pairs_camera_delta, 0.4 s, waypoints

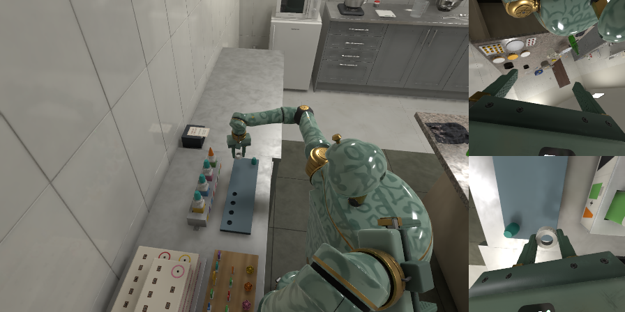R 21 -6 1383, 0 72 69, -98 12 -13, 38. L 282 166 419, 81 11 58, -4 -97 24, 110. Base. Camera 1846, 0 -72 -69

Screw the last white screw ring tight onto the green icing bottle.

R: position x=-97 y=-61 z=-104 rotation rx=-0.3 ry=-9.9 rz=-9.6 grip=-5 | L: position x=-1 y=+0 z=+0 | base forward=+0 left=+0 turn_left=+0.0
